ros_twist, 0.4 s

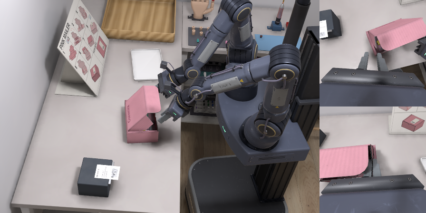R 486 -89 102, 78 -3 -63, -5 -100 -1, 2. L 455 107 168, 50 -23 -83, -48 -88 -5, 24. Base. Camera 704 1253 1393, -14 -69 -71, -99 15 5

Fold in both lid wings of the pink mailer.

right_twist: {linear: {x: 0.000, y: 0.000, z: 0.000}, angular: {x: 0.00, y: 0.00, z: 0.00}}
right_gripper: {position: 0.000}
left_twist: {linear: {x: 0.026, y: -0.044, z: 0.044}, angular: {x: 0.17, y: 0.36, z: -0.59}}
left_gripper: {position: 0.055}
cmd_vel: {linear: {x: 0.000, y: 0.000}, angular: {z: 0.000}}
